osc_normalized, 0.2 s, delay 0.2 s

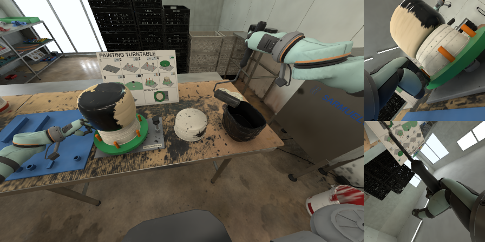R 546 -327 1264, 92 -39 -2, 39 91 15, 9, tips 13 12 105, 16 34 55, 5 33 54. L 560 289 919, 35 -62 -70, -35 61 -71, 0, tips 18 -37 68, 15 -39 104, 5 -36 62. Base. Head -11 40. Camera 143 -18 1362, 66 -14 -74, -19 -98 2

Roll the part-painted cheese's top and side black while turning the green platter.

[-0.052, -0.234, -0.151, 0.013, 0.026, -0.141, 0.70, 0.000, 0.000, 0.000, 0.000, 0.000, 0.000, 0.000, 0.000, 0.000, 0.000, 0.003, -0.001, 0.000, 0.000, 0.000, 1.00, 0.000, 0.000, 0.000, 0.000, 0.000, 0.000, 0.000, 0.000, 0.000, 0.000, 0.000, 0.000, 0.000, 0.000]
